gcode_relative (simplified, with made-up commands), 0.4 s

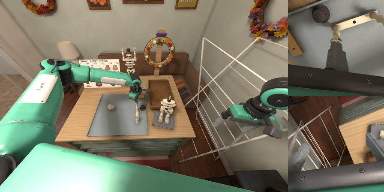R 389 -324 345, 0 0 -100, 0 100 0, 110. L 604 165 154, 1 1 -100, -96 27 -1, 0. Base. Head 11 47. Camera 134 14 744, 67 13 -73, 19 -98 0

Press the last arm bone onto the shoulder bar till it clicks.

T2 G91 G1 X-0.3 Y0.4 Z-6.2
